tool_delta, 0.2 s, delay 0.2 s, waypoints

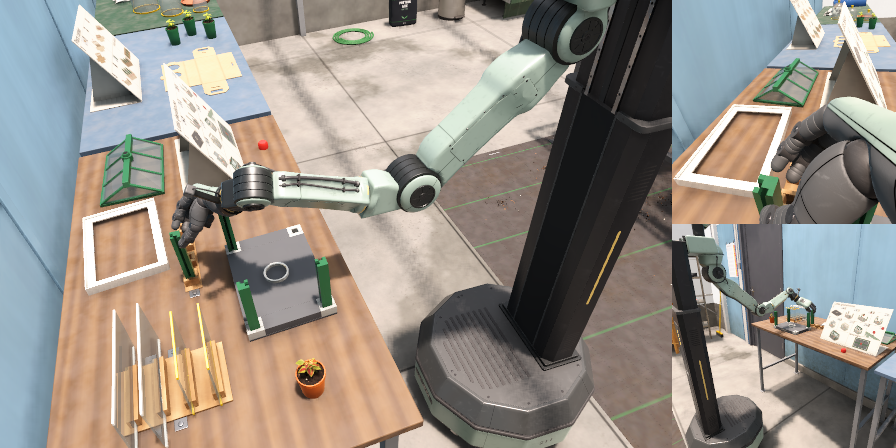R -379 704 774, -61 77 -20, -31 0 95, 36, tips 20 29 149, 31 84 150, 8 84 150, -13 48 79. Base. Camera 857, -4 67 74, 100 6 0

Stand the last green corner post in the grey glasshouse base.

R498500522500501500501t500500500i500500500m500500500r500500500
